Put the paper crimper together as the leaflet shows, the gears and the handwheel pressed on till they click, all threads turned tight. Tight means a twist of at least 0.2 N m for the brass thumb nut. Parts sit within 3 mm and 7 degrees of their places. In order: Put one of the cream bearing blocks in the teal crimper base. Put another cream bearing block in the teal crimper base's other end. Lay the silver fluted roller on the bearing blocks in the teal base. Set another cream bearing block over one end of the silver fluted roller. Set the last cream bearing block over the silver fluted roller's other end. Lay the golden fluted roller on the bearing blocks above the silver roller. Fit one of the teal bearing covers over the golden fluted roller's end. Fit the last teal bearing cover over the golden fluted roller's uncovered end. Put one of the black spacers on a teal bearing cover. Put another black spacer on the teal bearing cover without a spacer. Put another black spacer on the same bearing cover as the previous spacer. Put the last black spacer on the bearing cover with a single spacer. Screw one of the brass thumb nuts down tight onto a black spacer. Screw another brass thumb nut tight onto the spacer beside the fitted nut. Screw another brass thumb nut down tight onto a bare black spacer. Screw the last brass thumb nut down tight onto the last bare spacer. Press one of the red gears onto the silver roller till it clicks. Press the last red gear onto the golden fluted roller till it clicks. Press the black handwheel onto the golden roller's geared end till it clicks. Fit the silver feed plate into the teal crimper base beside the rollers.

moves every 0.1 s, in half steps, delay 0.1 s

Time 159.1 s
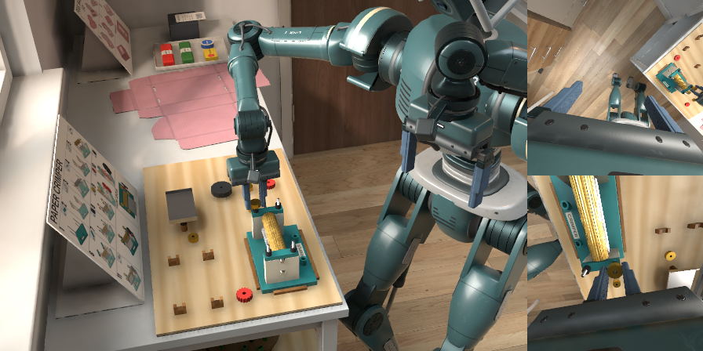C536 R487736548500600501404500473024e485667621 L561648446500600500434500575110e632615437

R502500500500614500500
R502502500500614500500
R502502500500614500500
R502500500500614500500
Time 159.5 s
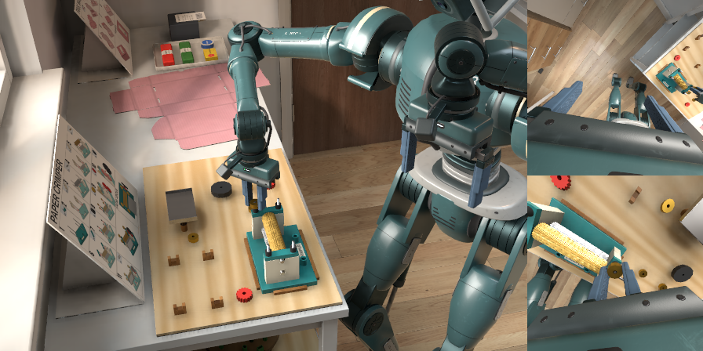C536 R487736548501600501420500560024e485667621 L561648446500600500434500575110e632615437

R502500500500612500500e500498502
R502500500500612500500
R500500500500614500500
R500500500500614500500
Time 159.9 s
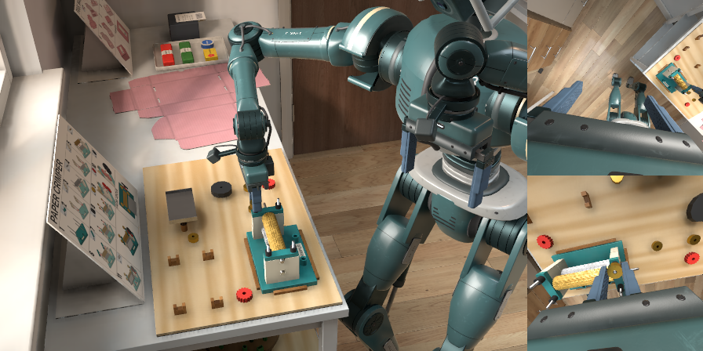C536 R487736548501600501490499600024e485668622 L561648446500600500434500575110e632615437

R500500500500612500500
R500500498500614502500
R500500498500614502500e498496500
R500500500500612500500
